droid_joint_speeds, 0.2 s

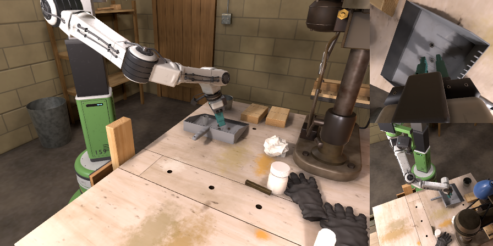R joints -38 66 -97 71 -120 60 -148, 432 583 45, 3 31 -95, 100 -9 0, 25. Torso joints 594. Camera 1353 186 546, -86 21 -46, 24 97 0

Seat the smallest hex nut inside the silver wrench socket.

[-0.03, -0.07, -0.03, -0.12, -0.03, -0.09, -0.04, 0.73, 0.000]
